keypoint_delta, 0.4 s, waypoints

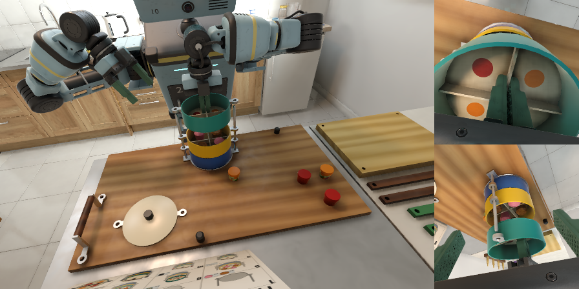R -254 271 588, 52 85 -7, 14 0 99, 110. L -62 352 572, 0 100 0, 99 0 16, 2. Base. Camera 1410, -5 66 75, 100 7 0

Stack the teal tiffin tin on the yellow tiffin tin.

R500500500 L497506499496500499504500501 B500500500
